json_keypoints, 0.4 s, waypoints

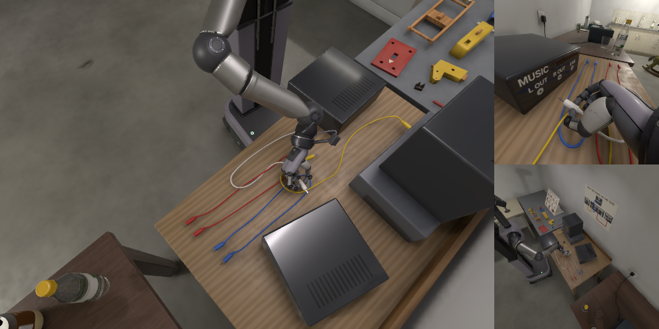R 563 -312 814, 65 0 -76, 0 -100 -1, 3, tips 15 27 90, 15 48 92, 6 37 55, -9 36 49. Base. Camera 697 -574 1560, -34 21 -92, 55 83 -2
{"arm": {"points": [485.2, -312.2, 905.1, 563.4, -300.4, 814.0, 563.3, -323.1, 813.9], "thumb": [15.0, 27.0, 90.5], "index": [15.4, 47.6, 91.5], "middle": [5.5, 37.0, 55.2], "ring": [-8.8, 35.7, 48.6]}, "base": [0.0, 0.0, 0.000]}

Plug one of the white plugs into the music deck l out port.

{"arm": {"points": [493.2, -309.3, 900.9, 570.8, -307.3, 808.9, 568.7, -327.2, 808.9], "thumb": [15.8, 30.9, 89.6], "index": [15.7, 43.7, 89.6], "middle": [5.5, 37.0, 55.3], "ring": [-8.7, 35.8, 48.6]}, "base": [0.1, 0.0, -0.001]}
